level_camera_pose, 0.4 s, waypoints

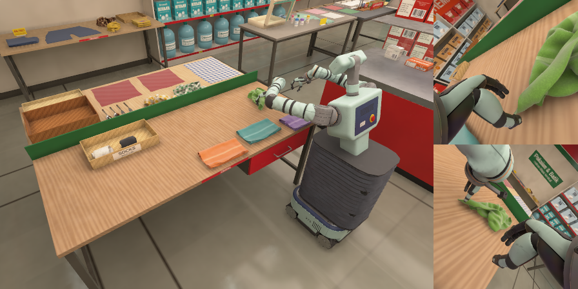R 581 914 1734, -7 100 6, -75 -9 65, 30, tips 12 18 104, 18 61 105, 3 61 105. L 341 1010 1688, 1 100 0, 100 -1 -5, 48, tips 12 -9 104, 17 -69 105, 4 -69 105. Base. Camera 1814, 0 64 77, 100 0 0
R645728684493600506425491565030t500500500i500500500m500500500 L585752672501600500600499495048t500500500i500500500m500500500 B500500500

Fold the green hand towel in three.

R646728683493600506424490564030 L585762673499600500600501498048
